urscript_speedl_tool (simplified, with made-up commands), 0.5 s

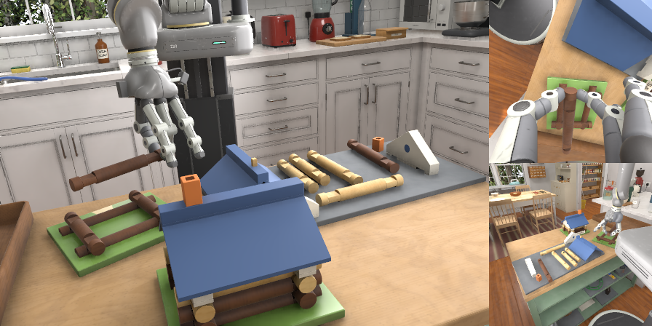R -203 281 837, 5 99 -9, 67 -10 -73, 18, tips 0 -22 175, 30 102 174, 0 20 178, -30 94 176. Base. Camera 410, -3 36 93, 100 7 0

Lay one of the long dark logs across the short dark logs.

speedl(in_tool([-0.058, -0.030, 0.095, 0.01, -0.02, 0.12]), a=5)
rq_move(250)
set_thumb([0.000, 0.000, 0.000])
set_index([0.000, 0.000, 0.000])
set_middle([0.000, 0.000, 0.000])
set_ring([0.000, 0.000, 0.000])
set_base([0.000, 0.000, 0.000])
